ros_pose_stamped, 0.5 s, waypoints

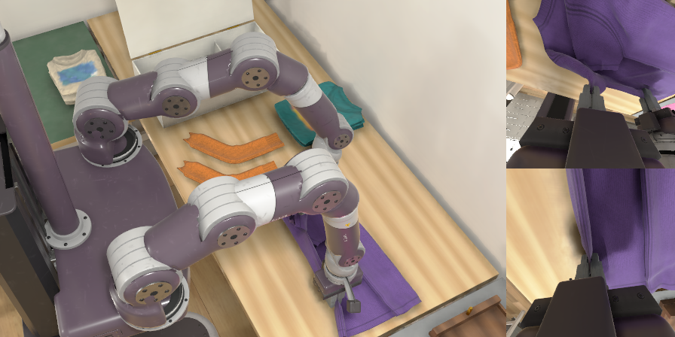R 451 -169 15, -1 0 -100, 100 10 -1, 7. L 451 35 106, -33 -13 -93, 37 -93 -1, 5. Base. Camera 62 -740 1313, 20 60 -78, 95 -33 0
right_pose: {position: {x: 0.4510, y: -0.1685, z: 0.0151}, orientation: {x: -0.671, y: -0.741, z: 0.001, w: 0.004}}
right_gripper: {position: 0.0067}
left_pose: {position: {x: 0.4511, y: 0.0348, z: 0.1064}, orientation: {x: 0.965, y: 0.188, z: -0.180, w: 0.032}}
left_gripper: {position: 0.0052}
base: {forward: 0.0000, left: 0.0000, turn_left: 0.000}

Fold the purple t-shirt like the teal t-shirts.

right_pose: {position: {x: 0.4531, y: -0.1691, z: 0.0184}, orientation: {x: -0.671, y: -0.741, z: 0.014, w: 0.012}}
right_gripper: {position: 0.0070}
left_pose: {position: {x: 0.4587, y: 0.0352, z: 0.1006}, orientation: {x: 0.969, y: 0.171, z: -0.175, w: 0.027}}
left_gripper: {position: 0.0068}
base: {forward: -0.0001, left: 0.0000, turn_left: 0.000}
